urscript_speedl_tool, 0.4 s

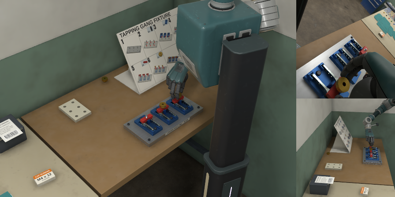R 130 1074 1384, -4 100 -3, -51 -4 -86, 35, tips 15 22 124, 23 72 125, 6 72 126, -10 40 66, -21 39 60. Base. Camera 1159, 0 62 78, 100 0 0

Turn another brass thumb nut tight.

speedl(in_tool([-0.005, 0.005, 0.002, -0.01, 0.10, -2.12]), a=5)
rq_move(161)
set_thumb([0.000, 0.000, 0.000])
set_index([0.000, 0.000, 0.000])
set_middle([0.000, 0.000, 0.000])
set_ring([0.000, 0.000, 0.000])
set_little([0.000, 0.000, 0.000])
set_base([0.000, 0.000, 0.000])
